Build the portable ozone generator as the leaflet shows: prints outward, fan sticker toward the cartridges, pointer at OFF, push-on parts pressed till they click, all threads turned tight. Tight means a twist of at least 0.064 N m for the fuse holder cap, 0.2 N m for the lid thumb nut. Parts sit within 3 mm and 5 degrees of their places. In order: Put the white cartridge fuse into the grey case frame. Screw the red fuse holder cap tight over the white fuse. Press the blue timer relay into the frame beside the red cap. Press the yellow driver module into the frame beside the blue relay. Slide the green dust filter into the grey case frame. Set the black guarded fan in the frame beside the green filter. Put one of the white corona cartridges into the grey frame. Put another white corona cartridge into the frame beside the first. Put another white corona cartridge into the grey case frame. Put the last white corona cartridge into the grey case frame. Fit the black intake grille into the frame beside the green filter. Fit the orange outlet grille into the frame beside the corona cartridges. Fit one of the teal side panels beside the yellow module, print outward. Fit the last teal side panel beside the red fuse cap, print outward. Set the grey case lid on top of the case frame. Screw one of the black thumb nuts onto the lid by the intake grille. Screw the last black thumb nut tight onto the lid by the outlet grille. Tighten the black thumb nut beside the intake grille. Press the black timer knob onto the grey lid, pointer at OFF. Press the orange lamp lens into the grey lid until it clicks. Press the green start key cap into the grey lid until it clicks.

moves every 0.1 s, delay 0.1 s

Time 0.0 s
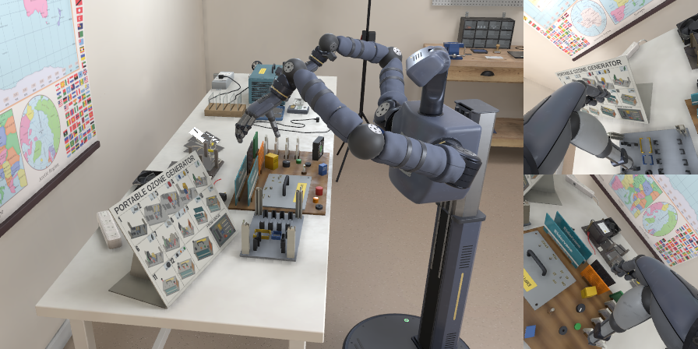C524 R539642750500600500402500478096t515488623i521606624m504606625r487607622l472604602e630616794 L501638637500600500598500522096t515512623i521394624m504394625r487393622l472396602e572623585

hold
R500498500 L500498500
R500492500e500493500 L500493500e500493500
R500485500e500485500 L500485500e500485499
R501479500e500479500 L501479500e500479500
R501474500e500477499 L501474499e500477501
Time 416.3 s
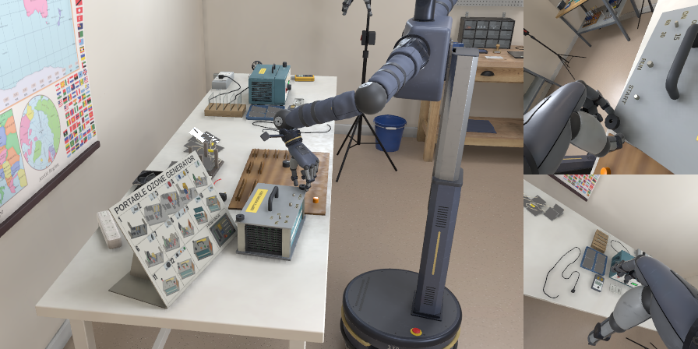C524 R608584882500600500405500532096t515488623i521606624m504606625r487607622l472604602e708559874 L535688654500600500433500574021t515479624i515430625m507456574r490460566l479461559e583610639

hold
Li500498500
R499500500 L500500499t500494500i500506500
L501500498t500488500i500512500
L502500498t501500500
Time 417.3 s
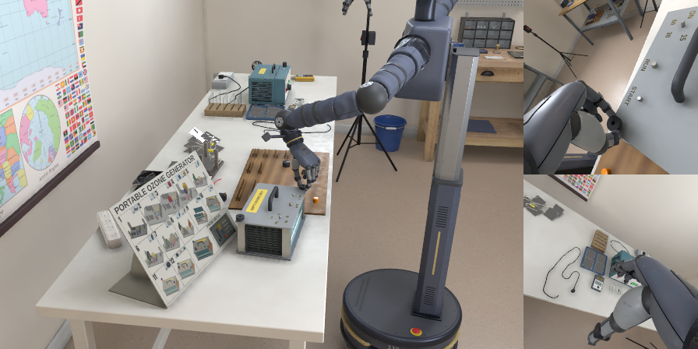C524 R608584882500600500405500532096t515488623i521606624m504606625r487607622l472604602e708559874 L537688653500600500433500574009t512471623i517438624m507456572r490460564l479461558e584610639

Li503525489m500500497r500500497
Lm500500497l500500498
Li503525489m500500497r500500497l500500498
L499500499500501500500
L500500499500506500500t506473490m500500497r500499497l500499498
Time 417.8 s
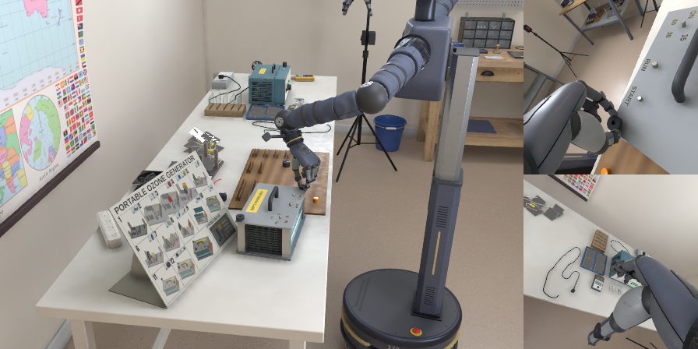C524 R608584882500600500405500532096t515488623i521606624m504606625r487607622l472604602e708559874 L537688653500600500432500574008t511471623i518439624m507456567r490460560l479461554e584610639

L501500501500511500500
L502500502500513500500t508473490i505523490m500500497r500499498l500499498
L503500502500512500500t505481494i503516494r500499498
L502500501t503488497i502510497m500499498
R501500501 L501500501t501485496i502513496r500499499l500499499
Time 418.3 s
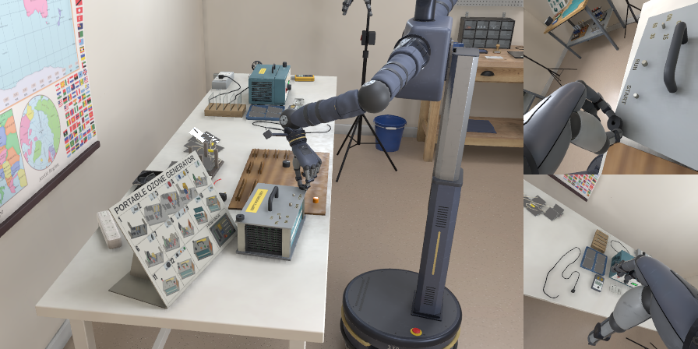C524 R608584882500600500405500532096t515488623i521606624m504606625r487607622l472604602e708559874 L537688653500600500447500585009t515471624i516438624m507456564r490459557l478459552e585608638

R500500501 Lt500482494i502516494r499499499
Lt500479493i503519493
Lt501476491i504522491r500499499
L501500500500503500500t502473490i505526489
L501500500500510500500t501473490r500499500
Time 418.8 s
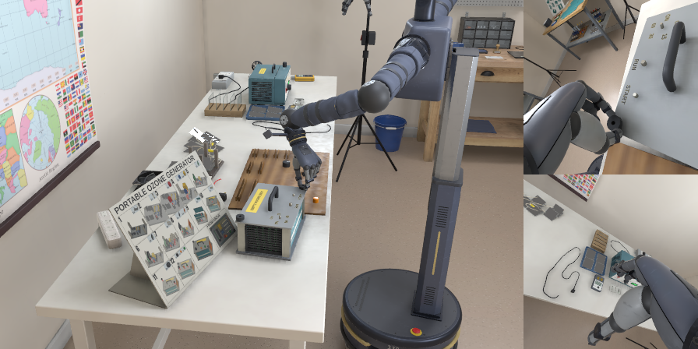C524 R607584882500600500405500532096t515488623i521606624m504606625r487607622l472604602e708559874 L537688653500600500448500585009t514471623i516438624m507455563r490458556l478458551e586608638

L500500500500513500500t501472489i505527488
L500500500500509500500
hold
hold
L500500499500506500500t499472489i505528488
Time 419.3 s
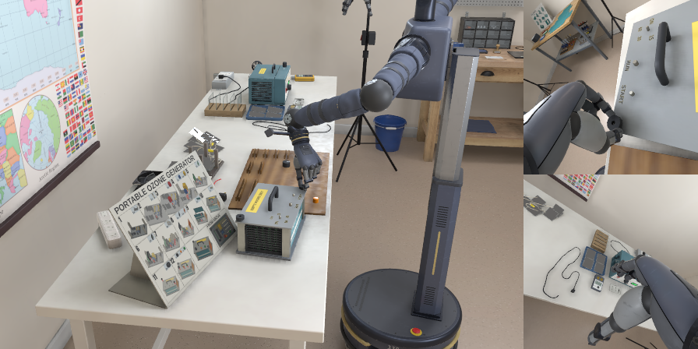C524 R608584882500600500405500532096t515488623i521606624m504606625r487607622l472604602e708559874 L537688653500600500460500592009t515471624i516438624m507455563r490457556l478458551e587607637

L499500499500511500500
L499500499500508500500
R501500499 L499500500t498472489i505528487
L499500500500501500500
hold
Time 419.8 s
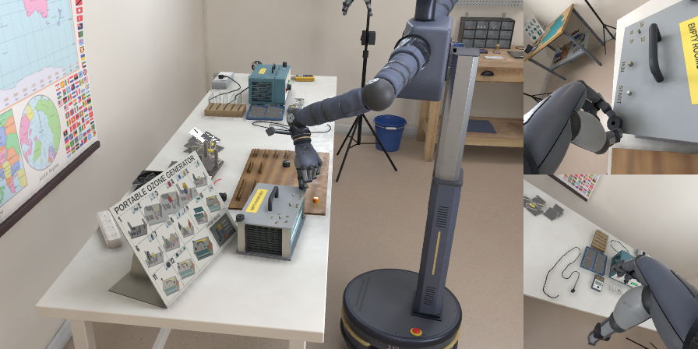C524 R608584882500600500405500532096t515488623i521606624m504606625r487607622l472604602e708559874 L537688653500600500469500595009t515471624i516438625m507455563r490457556l478458551e588606636

L500500499500502500500
L499500500500506500500
L499500500500511500500
Lt498472489
L499500500500504500500
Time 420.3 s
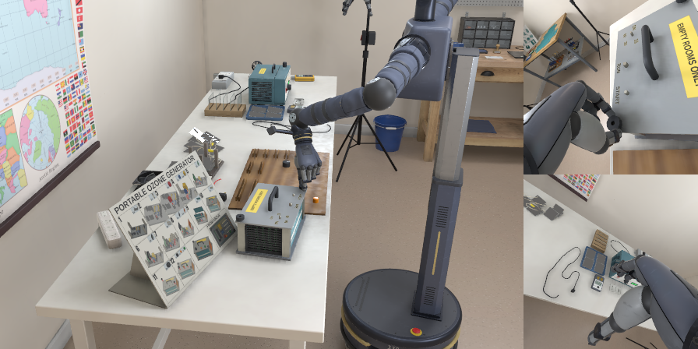C524 R608584882500600500405500532096t515488623i521606624m504606625r487607622l472604602e708559874 L536688653500600500479500598009t514471624i515438625m507455563r490457556l478458551e589606636

hold
hold
L499500500500506500500
L499500500500511500500
L499500500501509500500t497472489i505529486
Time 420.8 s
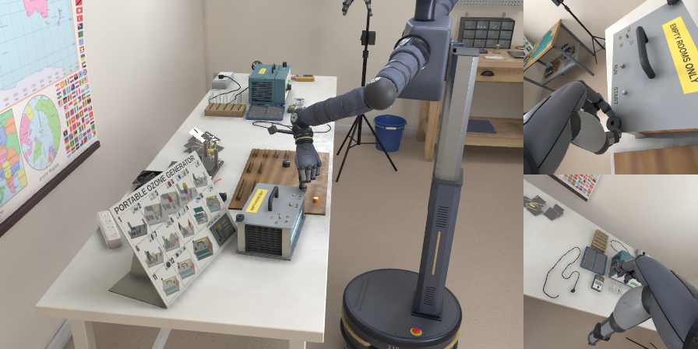C524 R608584882500600500405500532096t515488623i521606624m504606625r487607622l472604602e708559874 L536688653500600499485501599009t513471624i515438625m507455563r490457556l478458551e589605635

hold
L499500500500501500500
hold
L500500500500501500500
L500500500500506500500
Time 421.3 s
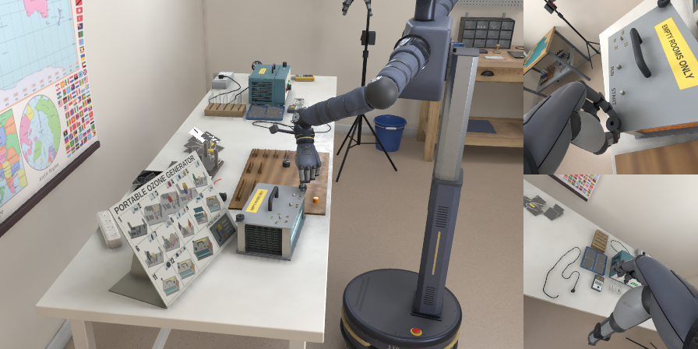C524 R608584882500600500405500532096t515488623i521606624m504606625r487607622l472604602e708559874 L536688653500600500490500599009t511470623i518438625m507455563r490457556l478458551e590604635

L500500499500511500500
L500500499500509500500
hold
Lt501472489i503527487
hold
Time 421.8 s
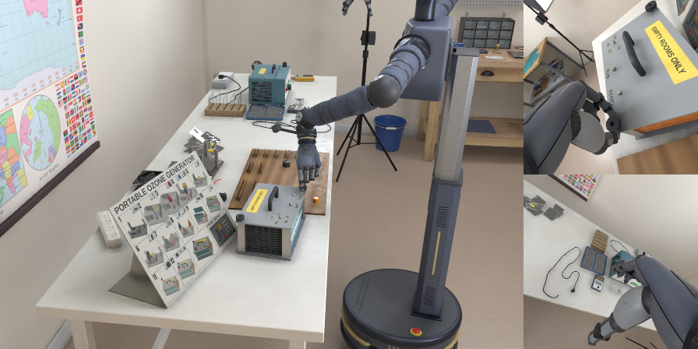C524 R608584882500600500405500532096t515488623i521606624m504606625r487607622l472604602e708559874 L536688653500600500500500600009t510471623i518439625m507455563r490457556l478458551e591603634

L501500500500502500500
R500499499 L502500500500507500500
L502500500500512500500
L502500500500510500500
hold
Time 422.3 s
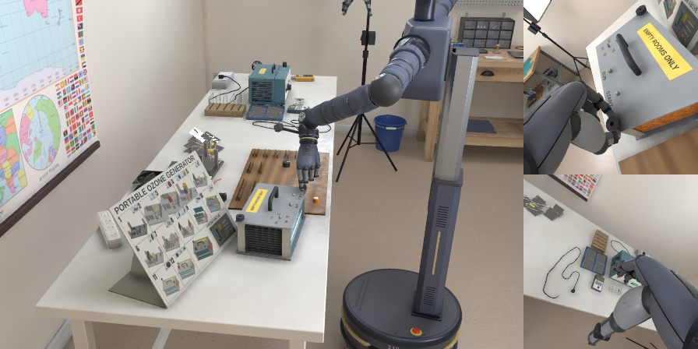C524 R608584882500600500405500532096t515488623i521606624m504606625r487607622l472604602e708559874 L536688653500600500511500599009t512471624i516438624m507455563r490457556l478458551e593602633

hold
hold
L501500500500507500500
R501500500 L501500500500513500500
L501500500500511500500
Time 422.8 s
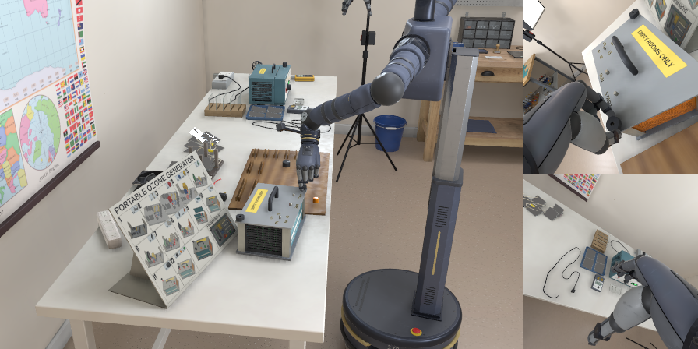C524 R607584882500600500405500532096t515488623i521606624m504606625r487607622l472604602e708559874 L536688653500600500518500598010t513471624i515438624m507455563r490457556l478458551e594601633

hold
R500500500 L500500500
Lt495471489i505529487
L500500500500502500500
L501500500500508500500
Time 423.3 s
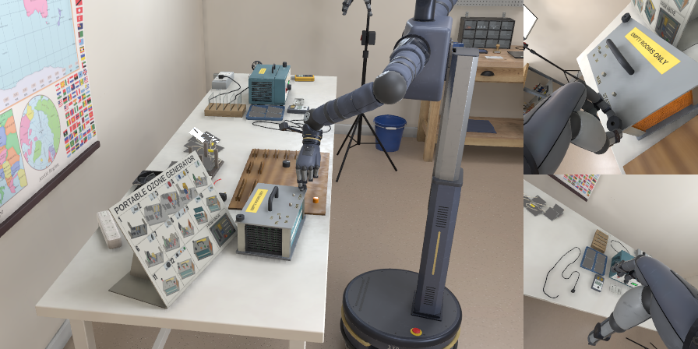C524 R608584882500600500405500532096t515488623i521606624m504606625r487607622l472604602e708559874 L536688653500600500525500597010t514471624i516438625m507455563r490457556l478458551e595600632

L501500500500513500500
L504500498500509500500
L506500497i502525487
R503499499
hold
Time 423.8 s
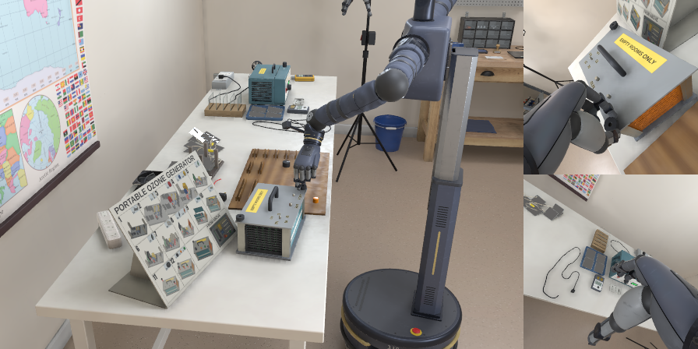C524 R607585882500600500405500532096t515488623i521606624m504606625r487607622l472604602e708559874 L535688654499600500536500593007t512470624i519440624m507455563r490457556l478458551e597598631

Lt498479493i500519492
Lt499493498i499506498
Lt500501500i500499500
Lt500502500i501498500
Lt499503500i501497500
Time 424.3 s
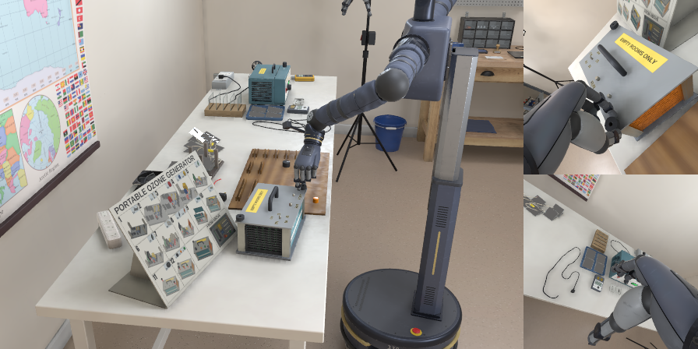C524 R607585882500600500405500532096t515488623i521606624m504606625r487607622l472604602e708559874 L535688653499600500536500593010t513472624i519438625m507455563r490457556l478458551e597598631

Lt498503499i500497500
R501500500 Lt500506500i498493501m500501505r500502504l500501504
Lt502505500i497491500m500501506r500501503l500501503
L499500501t503503501i497490501m500500506r500502507l501502506
Li496491500m499500506r500500504l500500503
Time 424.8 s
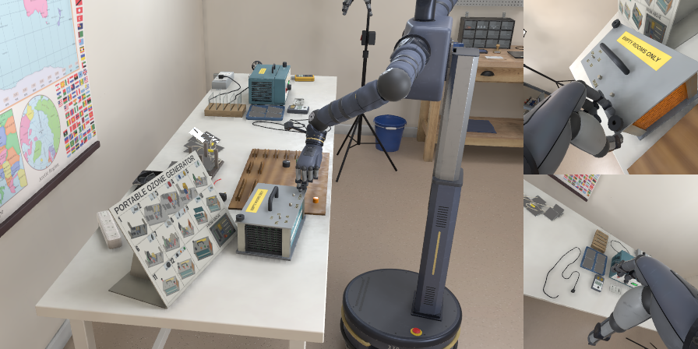C524 R608584882500600500405500532096t515488623i521606624m504606625r487607622l472604602e708559874 L537688653500600500536500593020t513479624i517430625m507456568r490458559l478460554e597597631

Lm499500505r500500504l500500503
Li497497500m500501504r500500502l500500502
Lm500500502r500500502
Li499501500
Lm500500501r500500502l501500501
Li500502500r500501501
Li500503500r500501501
L501501499i501504500l500501501
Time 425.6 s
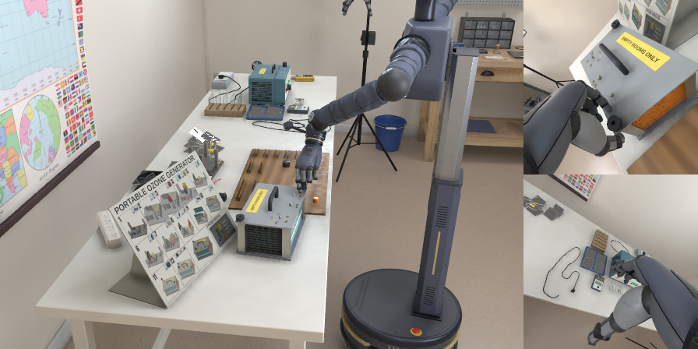C524 R608584882500600500405500532096t515488623i521606624m504606625r487607622l472604602e708559874 L536688653500600500536500593023t515479625i514424625m506457574r490459566l479460559e597598631

Li501504500
Li501504500
Li501504500
L500501500
hold
L500497500i500503500
L500489500
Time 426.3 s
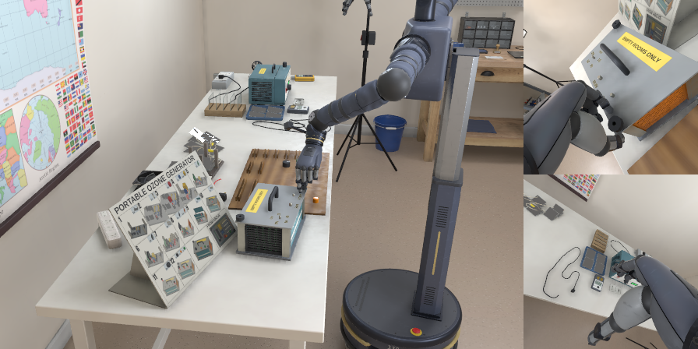C524 R608584882500600500405500532096t515488623i521606624m504606625r487607622l472604602e708559874 L537688653499600500536500593022t515479625i515427626m506457574r490460566l478461560e597597631

L500476500
R500499500 L500464500i500499500
L500458500
L500457500
L500463500
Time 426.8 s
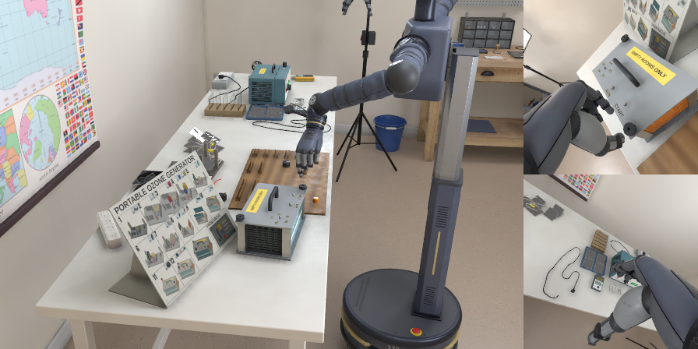C524 R608584882500600500405500532096t515488623i521606624m504606625r487607622l472604602e708559874 L537672653499600500536500593021t515479625i515428626m506457574r490460566l478461560e602591629

L500473500e509496498
L500485500
L499494500
L500499500
hold
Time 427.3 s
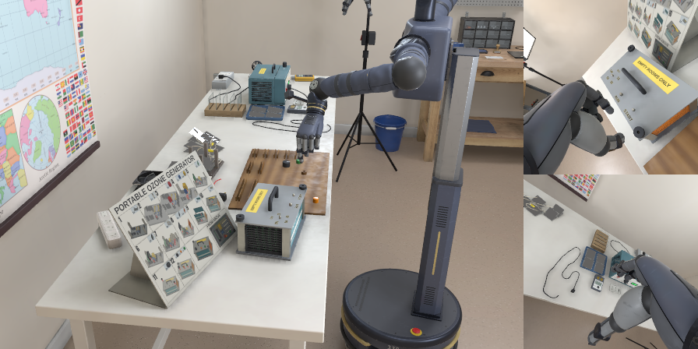C524 R608584882500600500405500532096t515488623i521606624m504606625r487607622l472604602e708559874 L537662653500600500536500593021t515479625i515428626m506457574r490460566l478461560e607588628

hold
hold
hold
L499500501
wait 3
R501500500 B500500499
B500500493
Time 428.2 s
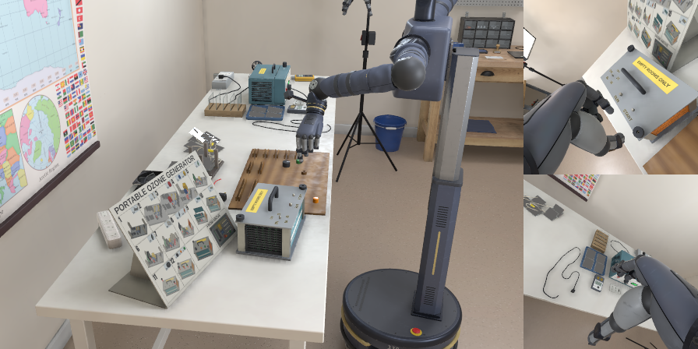C524 R608584882500600500405500532096t515488623i521606624m504606625r487607622l472604602e708559874 L536662653500600500536500593021t515479625i515428626m506457574r490460566l478461560e606589628

B500500485
B500500476
L500499501 B500500468
R501501501 L500499502 B500500461
L500500502500501500500 B500500454
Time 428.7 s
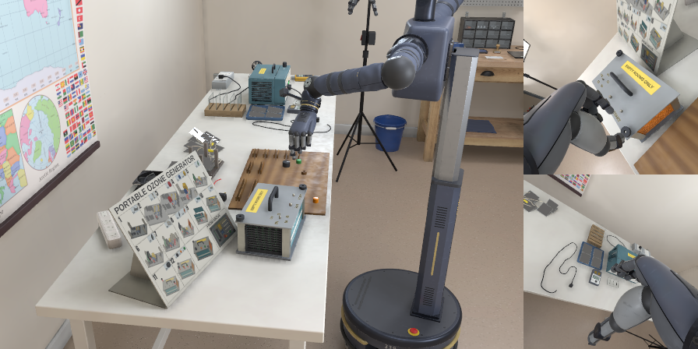C524 R616584885500600500407500538096t515488623i521606624m504606625r487607622l472604602e715559871 L530662661500600500542500591021t515479625i515428626m506457574r490460566l478461560e598589632

R501500501 L500500501 B500500447
L500500500 B500500441
B500500436
R501500500 B500500431
L500500501 B500500426
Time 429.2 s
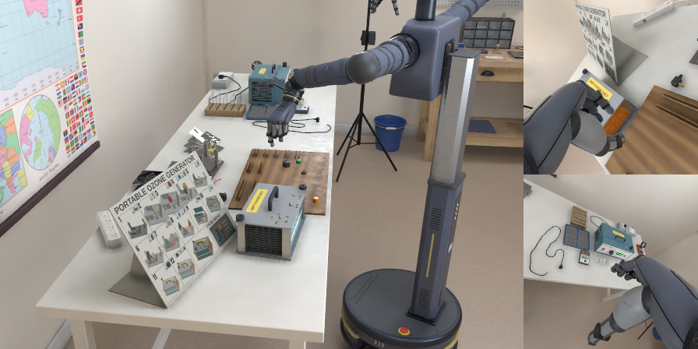C524 R643584892500600500417500556096t515488623i521606624m504606625r487607622l472604602e737560857 L513662690500600500560500580021t515479625i515428626m506457574r490460566l478461560e574589648

R501500500 B500500422
B500500420
B500500418
B500500416
B500500415
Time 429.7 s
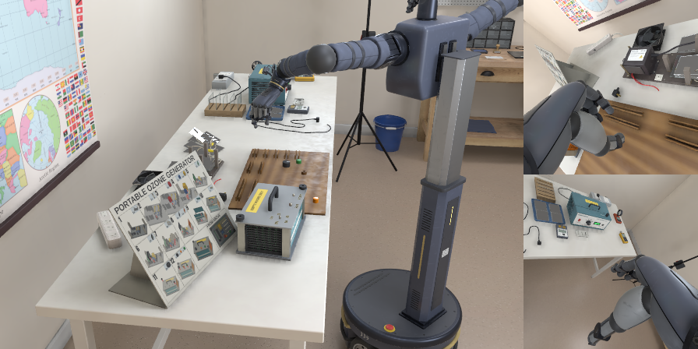C524 R684584891500600500437500577096t515488623i521606624m504606625r487607622l472604602e763560831 L501662736500600500581500559021t515479625i515428626m506457574r490460566l478461560e546589677

B500500416
B500500417
B500500419
B500500421
B500500425
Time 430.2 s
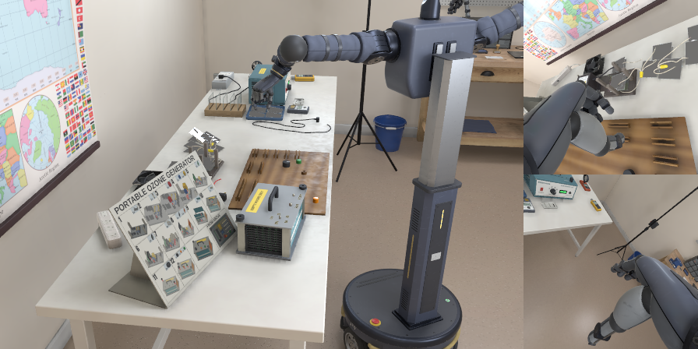C524 R724584877500600500463500593096t515488623i521606624m504606625r487607622l472604602e782560795 L502662786500600500595500531021t515479625i515428626m506457574r490460566l478461560e528589717

B501500429
B501500434
B500500439
B499500446
B500500452
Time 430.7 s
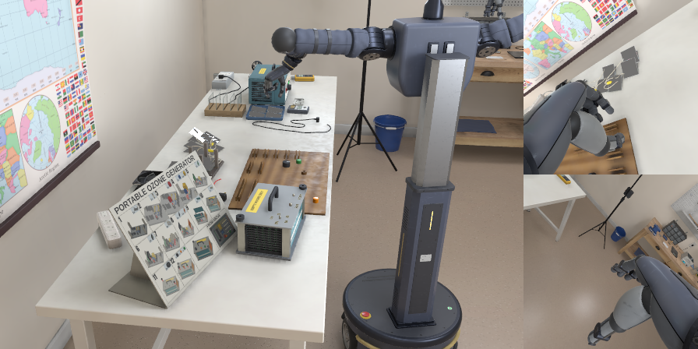C524 R753584857500600500489500599096t515488623i521606624m504606625r487607622l472604602e788560763 L515662826500600500600500506021t515479625i515428626m506457574r490460566l478461560e522589752

L499499498 B500500459
R499500501 L499500499 B500500466
B500500474
B500500482
R499500501 L499500499 B500500490
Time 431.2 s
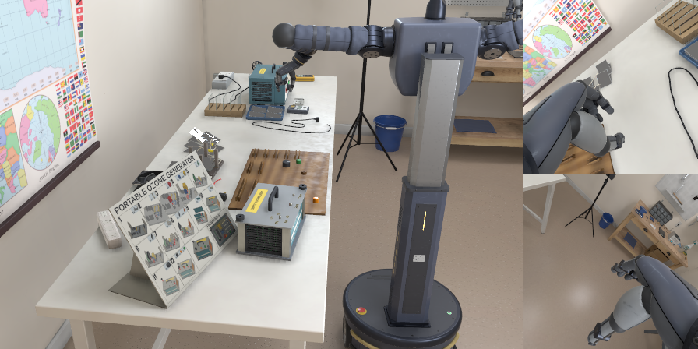C524 R767584843500600500503500600096t515488623i521606624m504606625r487607622l472604602e787560745 L527661846500600500600500491021t515479625i515428626m506457574r490460566l478461560e523589772

B497500497
B486500500
R499499498 B470500501
B456500501
B449500502
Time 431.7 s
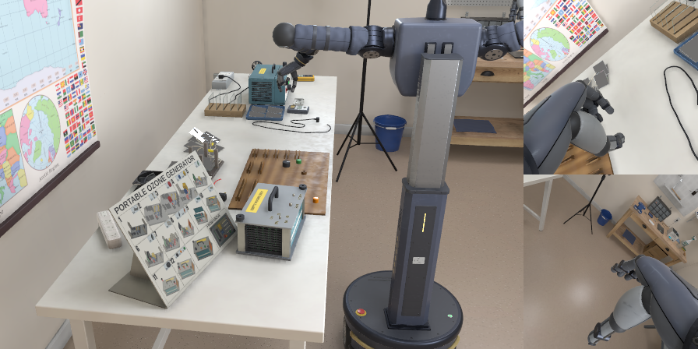C524 R768585838500600499505501600096t515488623i521606624m504606625r487607622l472604602e787559737 L528662844500600499599500489021t515479625i515428626m506457574r490460566l478461560e523589768

B449500501
B457500501
B470500501
hold
B498500505
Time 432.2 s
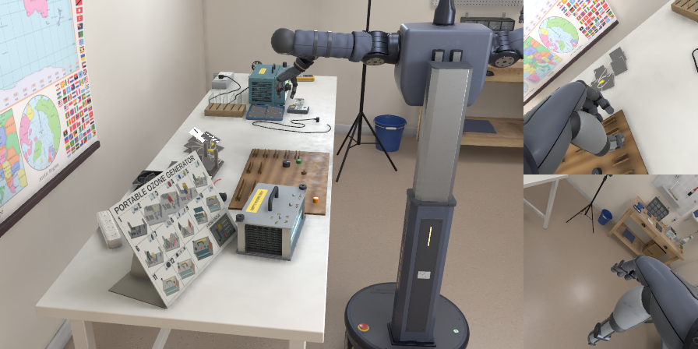C524 R766584809500600501505499600096t515488623i521606624m504606625r487607622l472604602e786559713 L526661816500600501599500490021t515479625i515428626m506457574r490460566l478461560e522588744

B501500512
B501500523
L499499495500499500500 B500500532
L498499494 B500500541
R499499498 B500500550
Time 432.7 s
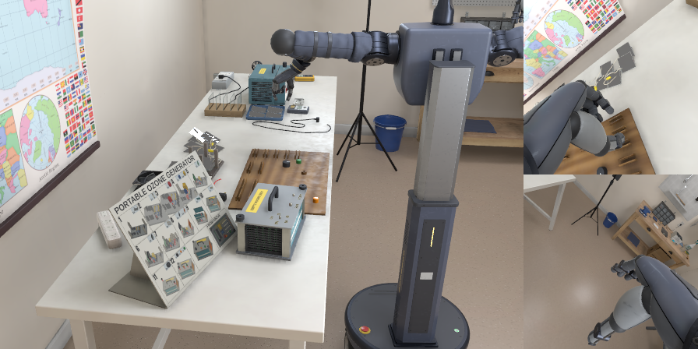C524 R761585819500600500499500600096t515488623i521606624m504606625r487607622l472604602e786559721 L521662810500600500600500496021t515479625i515428626m506457574r490460566l478461560e521589735

R499500503 B500500558
L500501503 B500500564
L500500501 B500500569
R499500499 B500500574
B500500578
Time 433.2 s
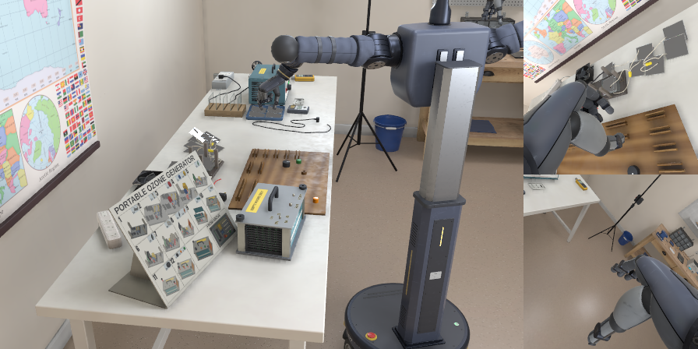C524 R738585839500600500477500597096t515488623i521606624m504606625r487607622l472604602e784559749 L506662777500600500598500518021t515479625i515428626m506457574r490460566l478461560e522589705

L499500497 B500500580
B500500581
B500500582
B500500582
B500500580
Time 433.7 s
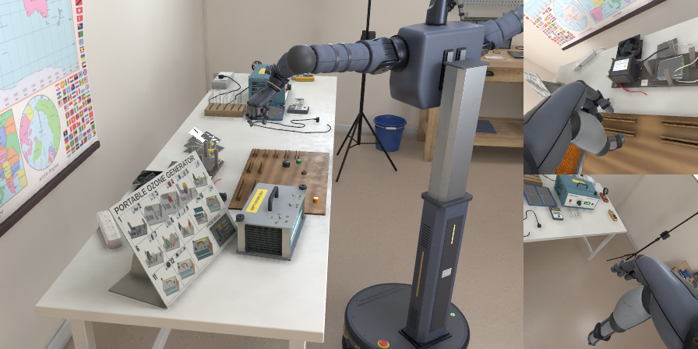C524 R701584856500600500449500586096t515488623i521606624m504606625r487607622l472604602e772559785 L498662729500600500588500547021t515479625i515428626m506457574r490460566l478461560e535588665

B500500576
B500500571
B500500566
L501499501 B500500560
R501500501 L501499502 B500500553
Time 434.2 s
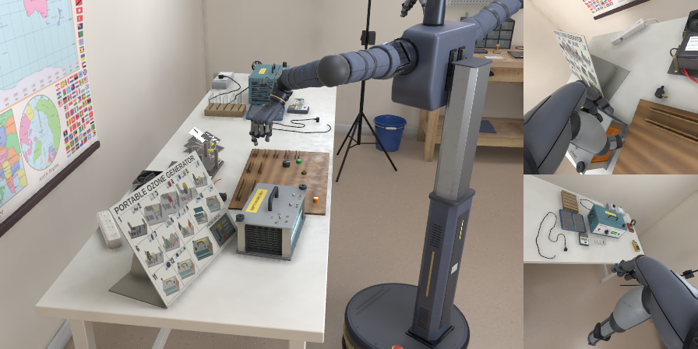C524 R664584863500600500427500569096t515488623i521606624m504606625r487607622l472604602e751559814 L503662684500600500572500569021t515479625i515428626m506457574r490460566l478461560e557588633

B500500544
L500500501 B500500536
R501500500 B500500527
B500500518
R502500500 L499500502 B500500508
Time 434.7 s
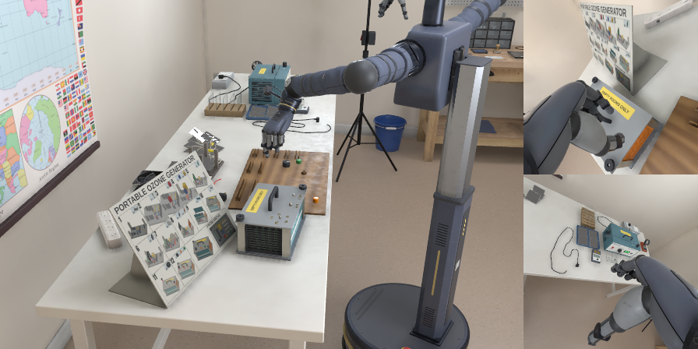C524 R642584862500600500417500556096t515488623i521606624m504606625r487607622l472604602e736559827 L512662661500600500560500580021t515479625i515428626m506457574r490460566l478461560e572588618

hold
R501500501
hold
hold
hold
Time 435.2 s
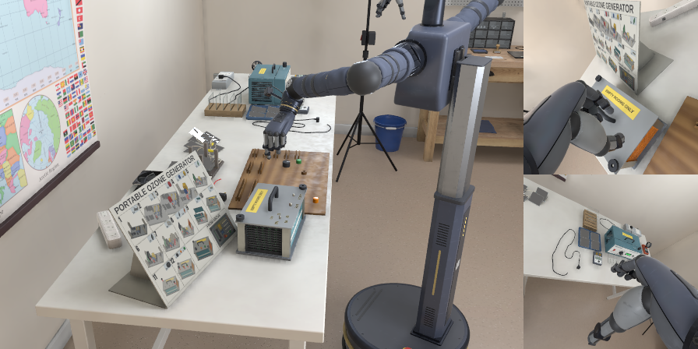C524 R641584862500600500417500555096t515488623i521606624m504606625r487607622l472604602e735559828 L512661659500600500559500581021t515479625i515428626m506457574r490460566l478461560e573589617

L496497492500498500500
L492493482500495500500
L486494469500491500500
L482497458500487500500
L479500451500484500500
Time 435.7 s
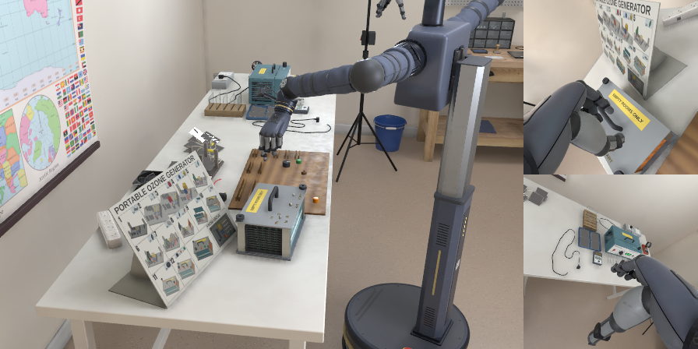C524 R641584862500600500417500555096t515488623i521606624m504606625r487607622l472604602e735560828 L508660649500600500551500586021t515479625i515428626m506457574r490460566l478461560e575587616

L477503449500482500500
L476505449500481500500
L477507450499480500500
L478510451499481500500
L478513451499482501500
